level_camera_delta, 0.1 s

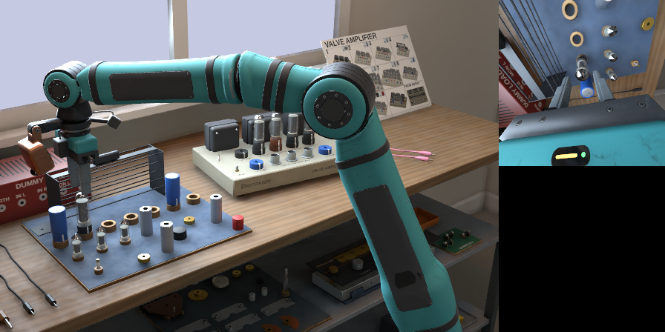R -360 623 1336, 0 100 0, 62 0 -79, 42. Camera 762, 0 40 92, 100 -1 0

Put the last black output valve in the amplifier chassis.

R500529500
